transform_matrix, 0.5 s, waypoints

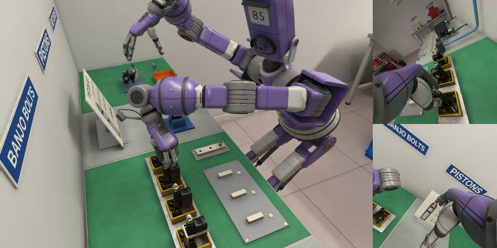R 586 -121 1182, 0 0 -100, 100 0 0, 96, tips 15 -12 123, 21 106 124, 4 106 125, -13 107 122. L 625 171 932, 0 0 -100, 36 -93 0, 21, tips 15 -29 124, 24 -65 126, 6 -65 126, -10 -40 66. Base. Camera 733 726 1491, -26 -76 -59, -94 35 -4
right matrix: 0.000 1.000 0.001 0.586 1.000 0.000 0.000 -0.121 0.000 0.001 -1.000 1.182; gripper: 0.096; thumb: 0.015 -0.012 0.123; index: 0.021 0.106 0.124; middle: 0.004 0.106 0.125; ring: -0.013 0.107 0.122
left matrix: 0.934 0.357 -0.001 0.625 0.357 -0.934 -0.002 0.171 -0.002 0.002 -1.000 0.932; gripper: 0.021; thumb: 0.015 -0.029 0.124; index: 0.024 -0.065 0.126; middle: 0.006 -0.065 0.126; ring: -0.010 -0.040 0.066
base: 0.000 0.000 0.000

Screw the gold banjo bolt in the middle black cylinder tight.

left matrix: 0.925 0.381 -0.001 0.625 0.380 -0.925 -0.002 0.171 -0.002 0.002 -1.000 0.932; gripper: 0.012; thumb: 0.015 -0.033 0.125; index: 0.024 -0.059 0.126; middle: 0.006 -0.059 0.126
